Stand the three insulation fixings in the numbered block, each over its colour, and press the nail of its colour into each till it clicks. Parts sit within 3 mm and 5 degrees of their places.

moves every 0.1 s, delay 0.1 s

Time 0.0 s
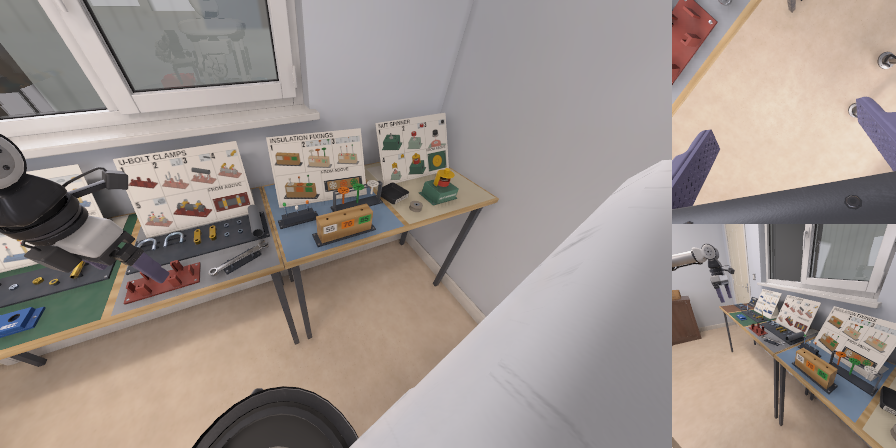C543 R412584308502599515597502477110e410552212

hold
B505500500
B518500500
B532500500
B539500500
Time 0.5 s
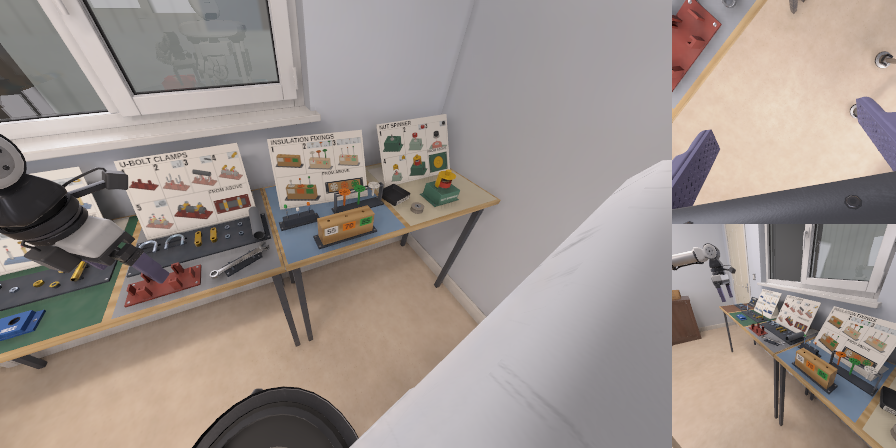C543 R412584308502599516597502477110e410552213

B533500500
B517500500
hold
hold
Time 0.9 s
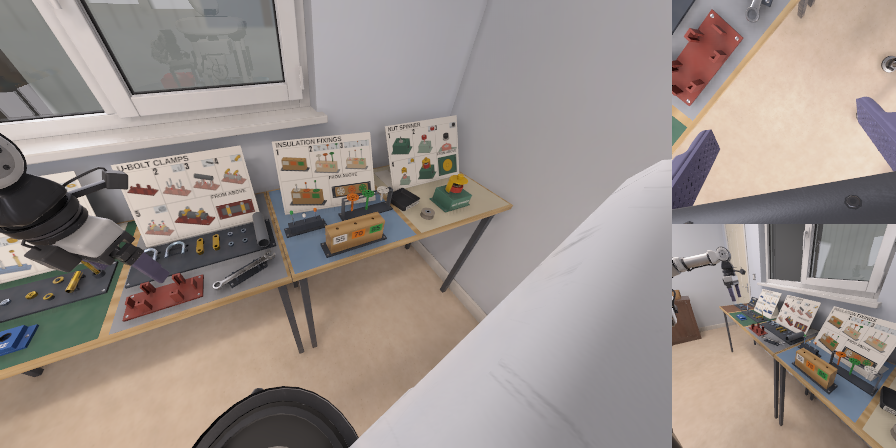C543 R412585308502599515597502477110e410552212

hold
hold
hold
hold
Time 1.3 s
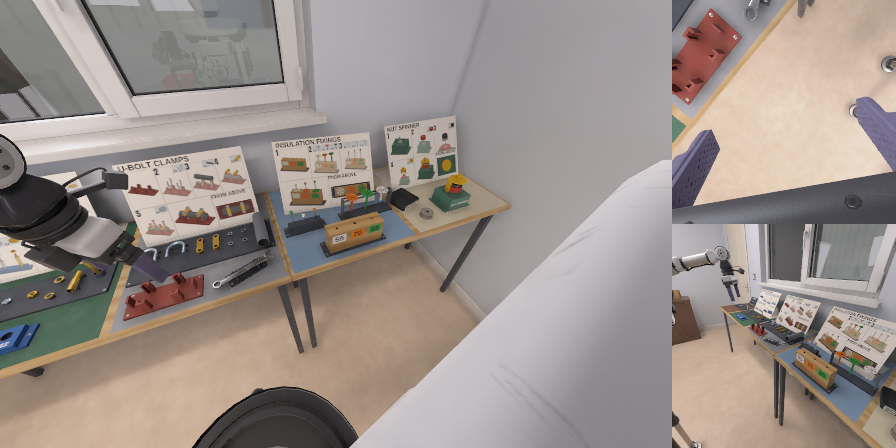C543 R412584308502599515597502477110e410552212

hold
R500500502
R499501506501499500500
R498501512502499501500
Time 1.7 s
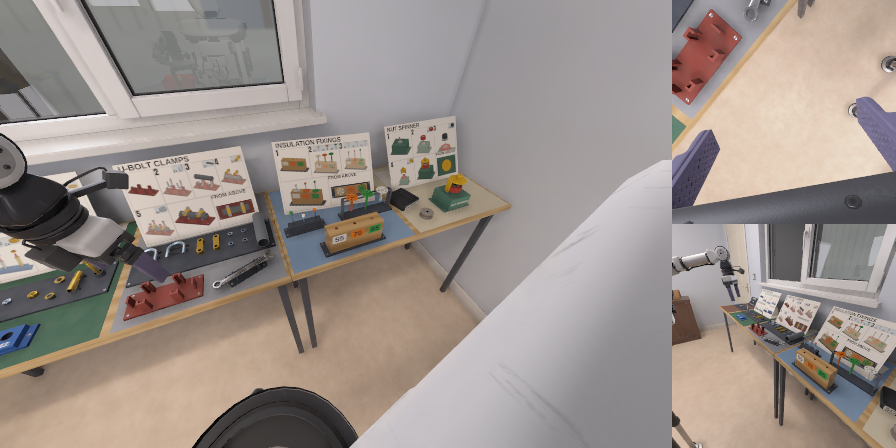C543 R412584309502599516597502477110e410552213

R498502519502498501500e493505514
R498502526503497501500e491506519
R498504533504497501500e489508525
R499504539505497502500e489508530
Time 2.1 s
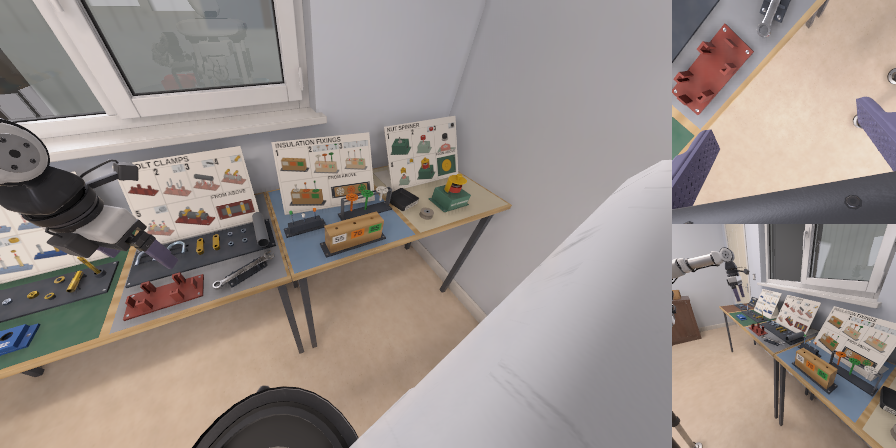C543 R411586319500598520598504481110e407554221

R501506546506496502500e489510535
R503507552507495502500e490511540
R506508558508495501500e492510545
R511509563508495501500e494511551
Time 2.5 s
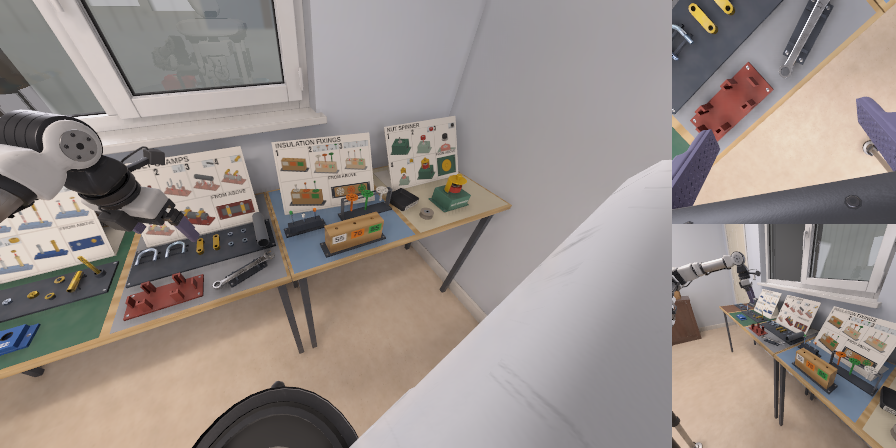C543 R412588340496596529599508488110e403558237

R516510567508495501500e497512555
R522511570509494501500e500515557
R528513571510494500500e504516557
R535514572510495500500e509516559
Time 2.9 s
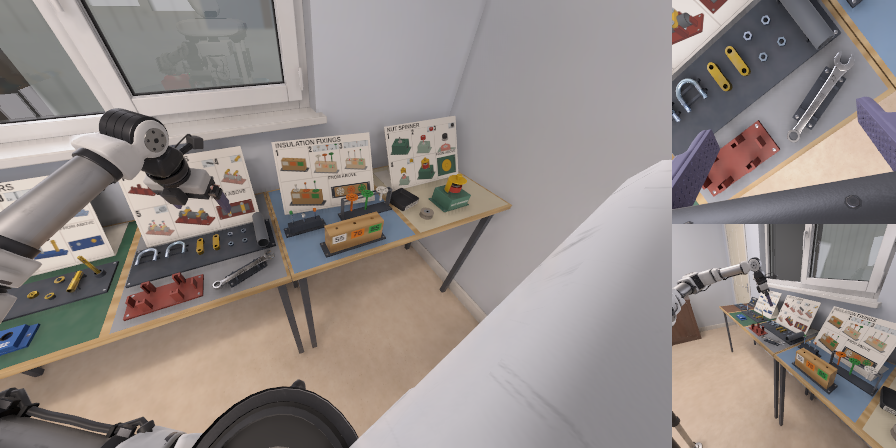C543 R421593368493592539600509496110e403563261

R541516572510496500500e515514562
R547517570510496500500e520515562
R553518567510497499500e524514558
R559518563509498499500e528516555
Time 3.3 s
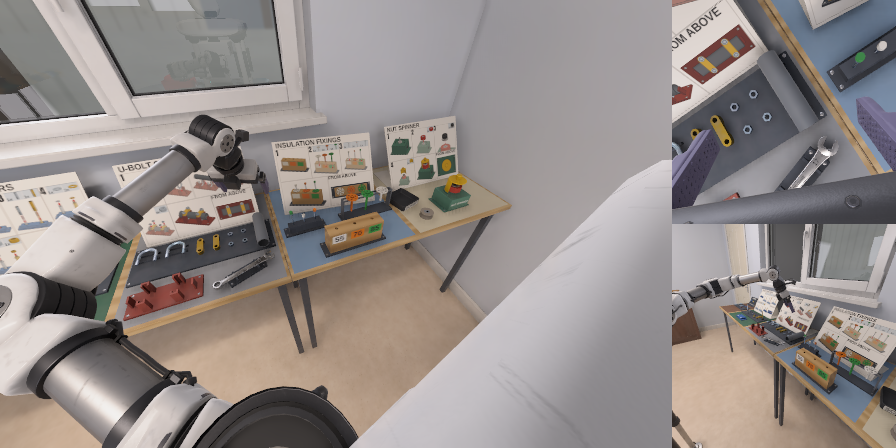C543 R440600397492586550600508503110e411569286

R563518558509498499500e532517553
R567518553509499499500
R568519546509500499500
R569518540509500499500
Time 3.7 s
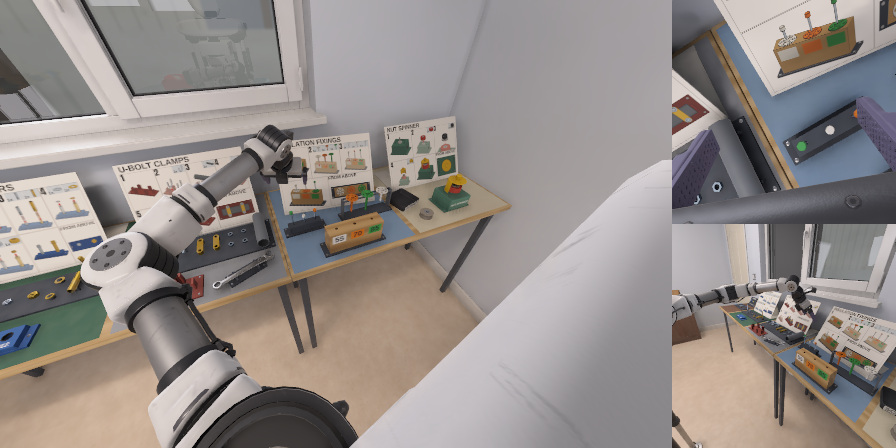C543 R467607419492580560600505505110e426575307

R568517534509501498500
R566515528508502498500
R561515522507502498500
R556513517506502499500
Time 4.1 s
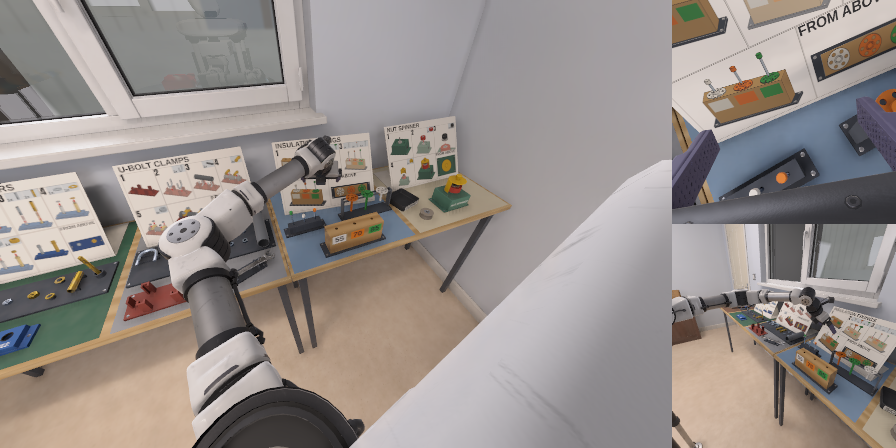C543 R494614431496573568600502504110e441580320

R549511513506502499500
R542509510505502499500
R534507507504502499500
R525505504
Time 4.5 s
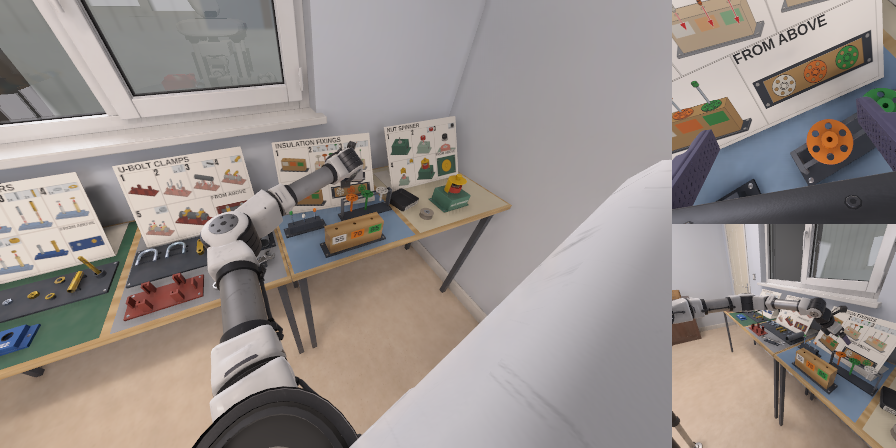C543 R512618435498569573600501502110e452583326

R516504502
R508502501501500499500
hold
hold
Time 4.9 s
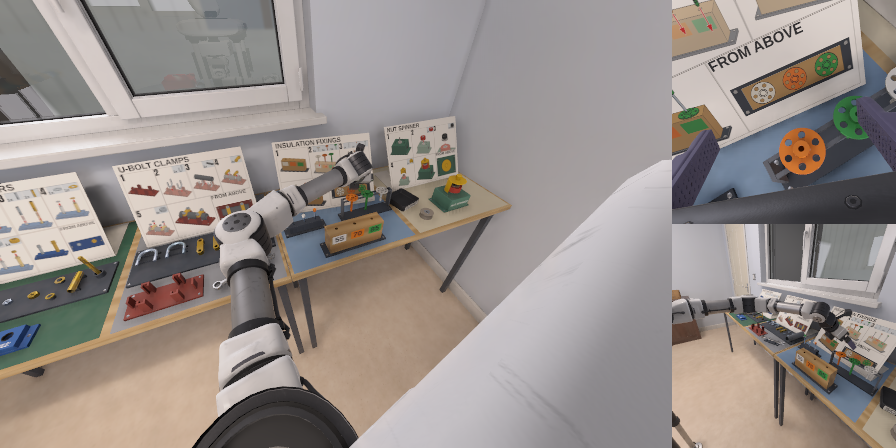C543 R516619436499568574600500502110e455584327

hold
R501506499500501500460
R502512499500500500460
R502515499500500500460
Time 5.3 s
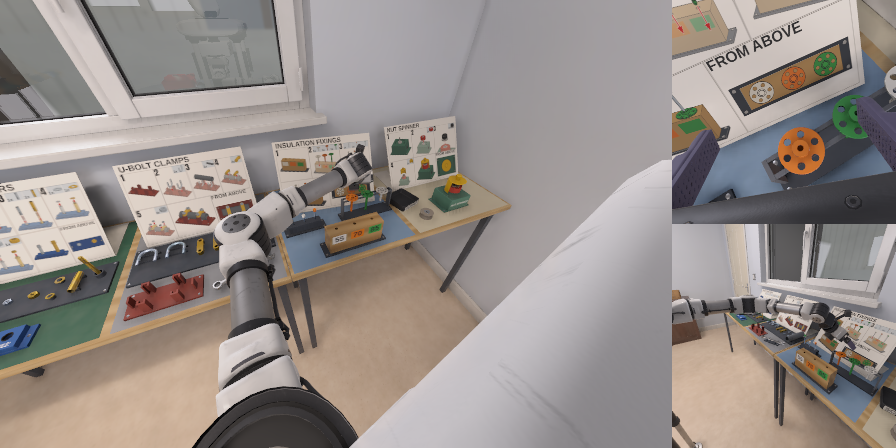C543 R517622435499568574600500501110e455585327

R503514500
R502514499500500500460
R502515499500500500460
R502516500500500500460
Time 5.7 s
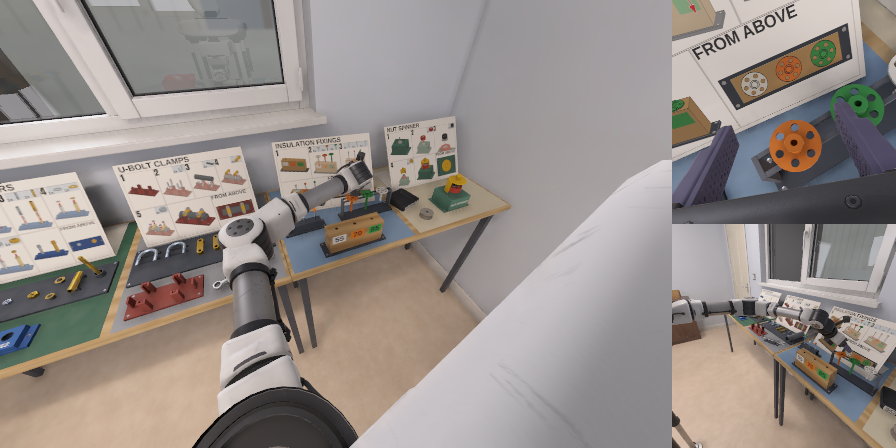C543 R517627435499568574600500501063e455588327

R502516500500500500469
R501514500
R500512500
R500507500
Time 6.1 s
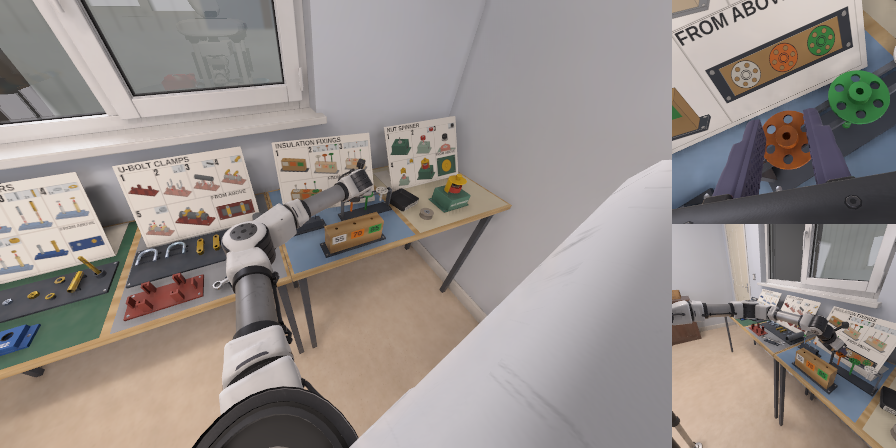C543 R518633435499568574600500501032e456591327

hold
hold
R499500500500500500468
hold
R500500500
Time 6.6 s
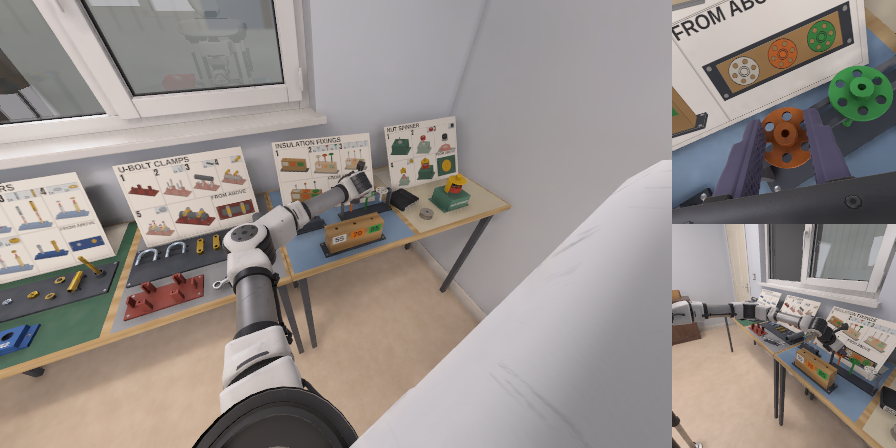C543 R518634435499568574600500501032e456591327

hold
hold
hold
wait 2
R500490500
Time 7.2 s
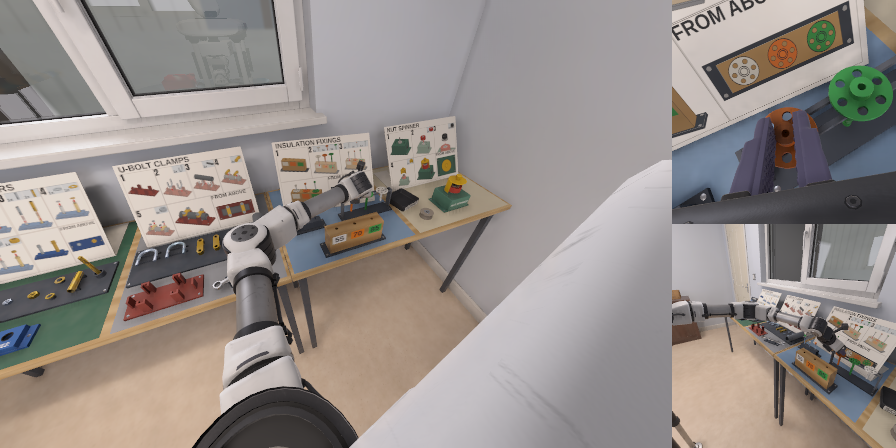C543 R518634435499568574600500501016e456591327

R500478500
R500464500
R500457499
R500452495
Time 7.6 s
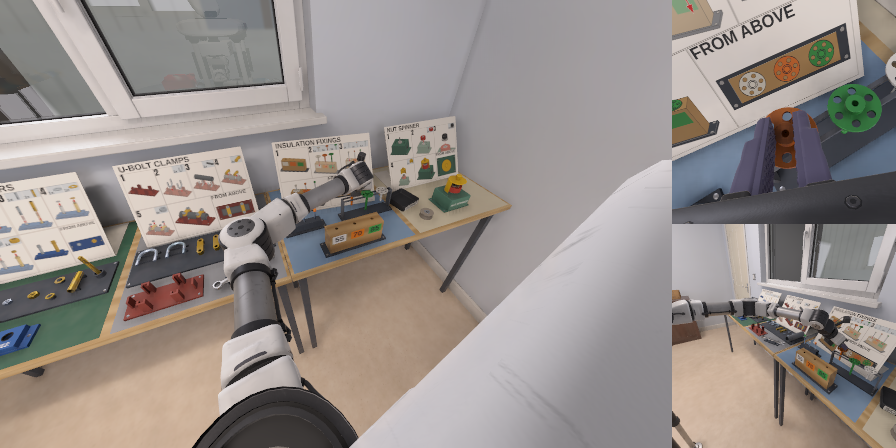C543 R518621435499568574600500501016e455585327

R500455488
R500471473
R501490458
R501500450
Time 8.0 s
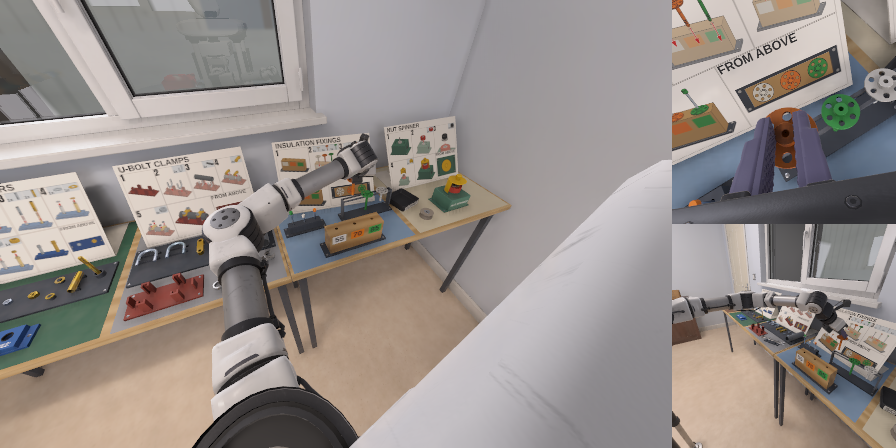C543 R518609424499567574600500501016e449579324

R501502449
R501503450
R500504454
R500504464
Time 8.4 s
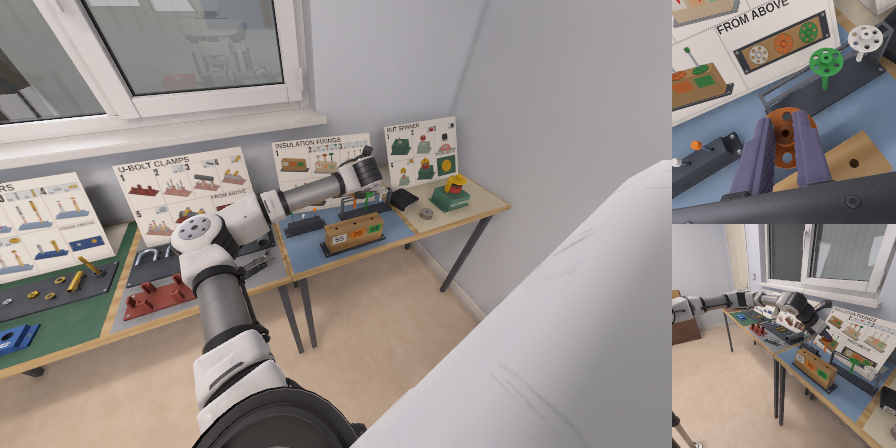C543 R518609404499567574600500501016e439579318

R500505475
R501508486
R501511493
R500508497
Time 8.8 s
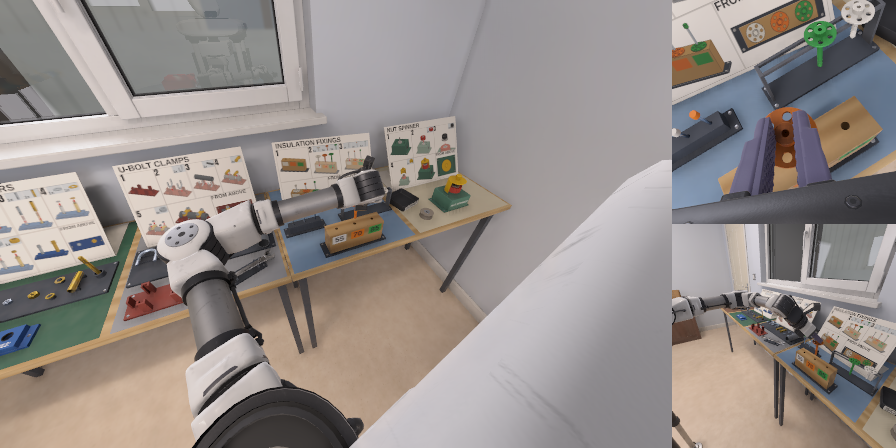C543 R518612397499568574600500501016e436581316

hold
R500500500
hold
R500501501
R500506502e500499500
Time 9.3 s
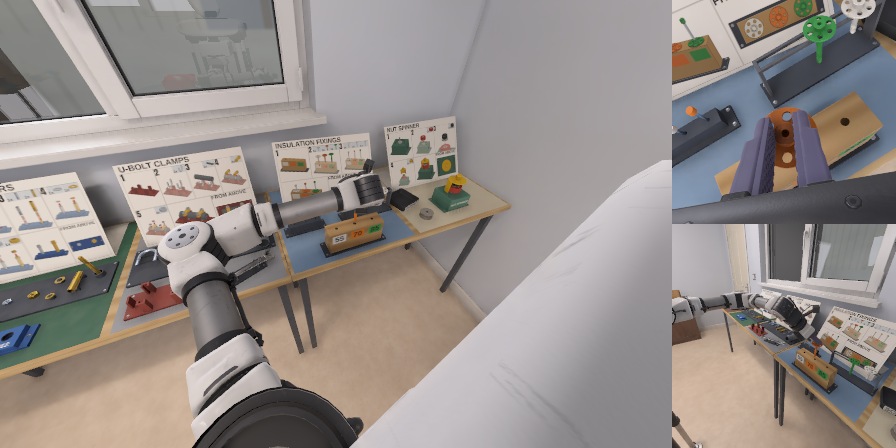C543 R518613397499568574600500501016e436581316

R500512503
R500513502
R500514501
R500519500
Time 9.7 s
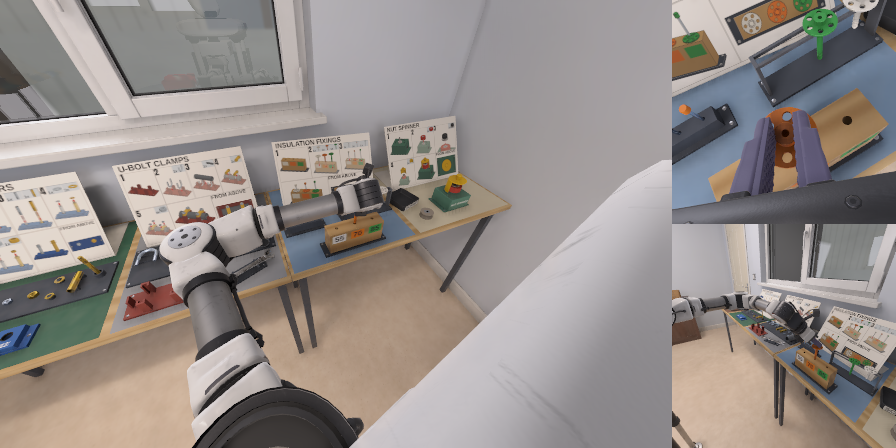C543 R518618397499568574600500501016e436583316

R500527500
R500533500
R499533500
R500526499
